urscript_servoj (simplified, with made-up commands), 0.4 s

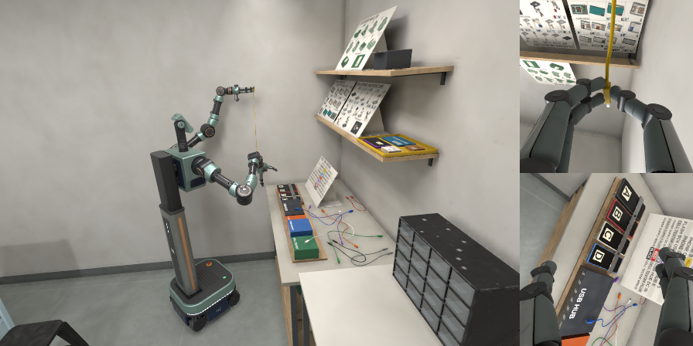R joints 15 65 130 62 -86 41, 504 -346 1073, 58 9 -81, 82 -9 57, 126, tips 0 -75 146, 12 74 147, -12 74 147. L joints 112 -15 47 36 -70 -98, 642 -76 1671, 68 -73 -1, 73 68 0, 3, tips 0 12 145, 12 -9 147, -12 -8 146. Torso joints 699. Base. Camera -717 -1699 1800, 60 72 -35, 74 -66 -8
right: servoj([0.2557, 1.1346, 2.2705, 1.0809, -1.5007, 0.7123])
right: rq_move(0)
right: set_thumb([0.000, -0.075, 0.146])
right: set_index([0.012, 0.074, 0.147])
right: set_middle([-0.012, 0.074, 0.147])
left: servoj([1.9614, -0.2540, 0.8189, 0.6268, -1.2201, -1.7067])
left: rq_move(249)
left: set_thumb([0.000, 0.012, 0.145])
left: set_index([0.012, -0.009, 0.147])
left: set_middle([-0.012, -0.008, 0.146])
set_torso([0.699])
set_base([0.000, 0.000, 0.0000])

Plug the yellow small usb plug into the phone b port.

right: servoj([0.2522, 1.1353, 2.2713, 1.0793, -1.4988, 0.7130])
left: servoj([1.9553, -0.2552, 0.8292, 0.6245, -1.2242, -1.7043])
left: rq_move(255)
left: set_thumb([0.000, -0.001, 0.140])
left: set_index([0.012, 0.001, 0.142])
left: set_middle([-0.012, 0.002, 0.142])
set_base([0.000, 0.000, 0.0002])
